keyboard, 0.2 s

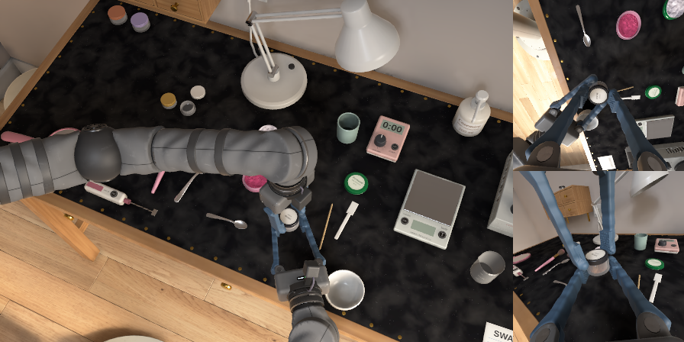R -6 1042 423, -16 14 98, 99 1 16, 36. L -6 1004 421, 0 100 0, 70 0 72, 41. Camera 1140, -6 89 46, 100 7 0

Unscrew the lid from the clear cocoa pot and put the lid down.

R> d1 e4 x9 L> a1 q22 x9
